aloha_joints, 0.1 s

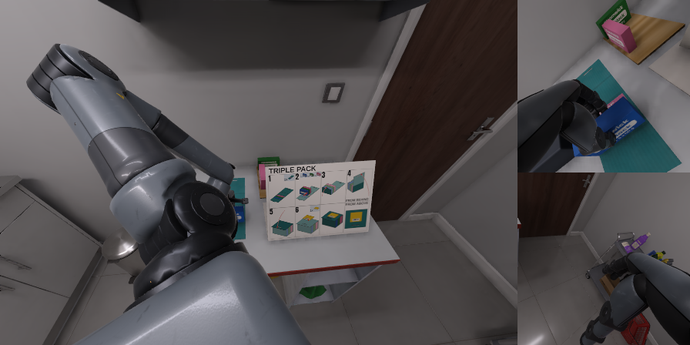R joints -31 61 71 132 90 -97 10, 327 -497 415, 0 0 -100, 100 0 0, 96, tips 17 -13 122, 29 106 123, 6 107 125, -18 107 121. L joints 51 128 -107 133 -148 39 -65, 225 483 73, -7 -11 -99, -51 -85 13, 26, tips 17 -25 123, 25 -68 125, 6 -67 124, -14 -66 121. Torso joints 752. Base. Head 57 43. Camera 96 70 673, 40 61 -68, 84 -55 0
[0.888, 2.236, -1.859, 2.327, -2.583, 0.682, -1.138, 0.27, 0.017, -0.025, 0.123, 0.025, -0.068, 0.125, 0.006, -0.067, 0.124, -0.014, -0.066, 0.121, -0.543, 1.068, 1.246, 2.308, 1.574, -1.698, 0.176, 1.00, 0.017, -0.013, 0.122, 0.029, 0.106, 0.123, 0.006, 0.107, 0.125, -0.018, 0.107, 0.121, 0.752, 0.000, 0.000, 0.000, 0.990, 0.745]

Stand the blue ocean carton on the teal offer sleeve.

[0.893, 2.208, -1.882, 2.335, -2.673, 0.710, -1.081, 0.12, 0.017, -0.033, 0.122, 0.026, -0.064, 0.124, 0.006, -0.064, 0.123, -0.014, -0.065, 0.121, -0.543, 1.067, 1.246, 2.308, 1.574, -1.698, 0.175, 1.00, 0.017, -0.013, 0.122, 0.029, 0.106, 0.124, 0.006, 0.107, 0.125, -0.018, 0.107, 0.121, 0.752, 0.000, 0.000, 0.000, 0.989, 0.745]
